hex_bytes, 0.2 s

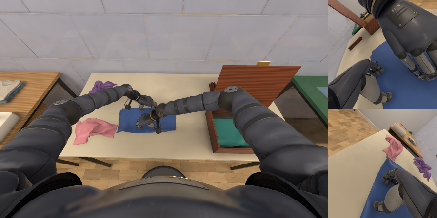R -112 694 301, 0 100 0, -100 0 1, 61, tips 15 9 124, 21 85 125, 3 84 125, -13 85 122, -27 88 110. L -110 693 437, 1 100 0, -100 1 0, 62, tips 15 -8 124, 22 -85 126, 4 -84 125, -12 -86 122, -28 -87 110. Base. Head 0 57. Camera 708, 0 84 54, 100 0 0

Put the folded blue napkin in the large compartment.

8008008008008008005CA80080080080080080080C80C7FE8008008008008008008008008008008008005B78008008008008008008087F07FA800800800800800800800800800800800
